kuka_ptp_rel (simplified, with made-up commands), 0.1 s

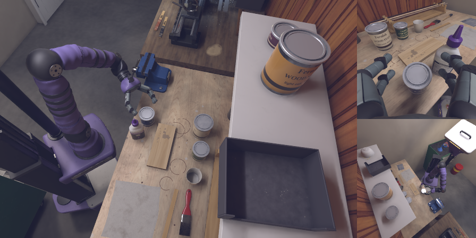R joints -50 3 -24 131 123 -86 47, 370 -78 124, 10 -90 -42, -99 -11 0, 92, tips 18 -54 146, 18 54 146, -18 54 146, -18 -54 146. Torso joints 395. Camera 181 -572 949, 30 38 -87, 84 -55 5

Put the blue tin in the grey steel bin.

PTP_REL {A1 0.59, A2 1.31, A3 -0.26, A4 1.22, A5 -0.45, A6 2.09, A7 1.59}
GRIP(86.6)
SET_thumb({thumb_x 0.0, thumb_y 4.4, thumb_z 0.3})
SET_index({index_x 0.0, index_y -2.7, index_z 0.5})
SET_middle({middle_x 0.0, middle_y -2.7, middle_z 0.5})
SET_ring({ring_x 0.0, ring_y 2.7, ring_z 0.5})
